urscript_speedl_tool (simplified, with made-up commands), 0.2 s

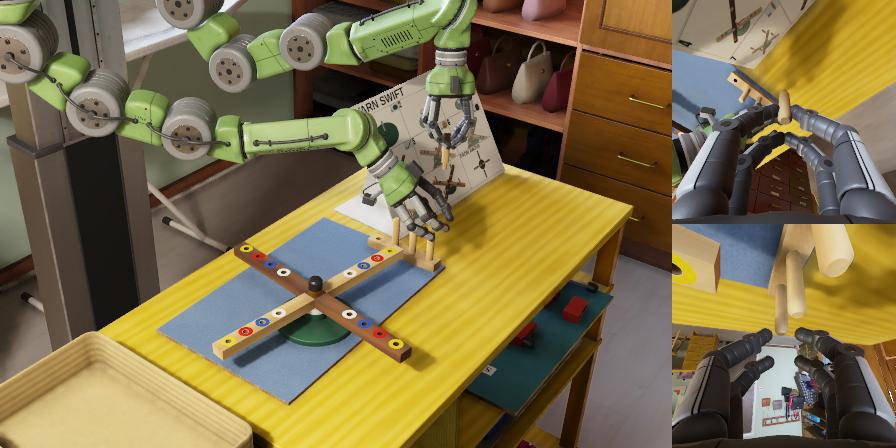R 205 880 1420, 68 71 -21, 30 0 95, 24, tips 18 -20 146, 18 20 147, -18 20 147, -18 -20 146. L 227 752 1531, 2 98 -20, 100 0 7, 7, tips 18 12 146, 18 -11 146, -18 -3 145, -18 6 145. Base. Camera 987, 0 53 85, 100 -1 0

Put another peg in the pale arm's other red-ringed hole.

right: speedl(in_tool([0.044, 0.001, 0.043, 0.00, 0.00, 0.00]), a=5)
right: rq_move(206)
right: set_thumb([0.000, 0.000, 0.000])
right: set_index([0.000, 0.000, 0.000])
right: set_middle([0.000, 0.000, 0.000])
right: set_ring([0.000, 0.000, 0.000])
left: speedl(in_tool([0.000, 0.000, 0.000, 0.00, 0.00, 0.00]), a=5)
left: rq_move(255)
left: set_thumb([0.000, 0.000, 0.000])
left: set_index([0.000, 0.000, 0.000])
left: set_middle([0.000, 0.000, 0.000])
left: set_ring([0.000, 0.000, 0.000])
set_base([0.000, 0.000, 0.00])
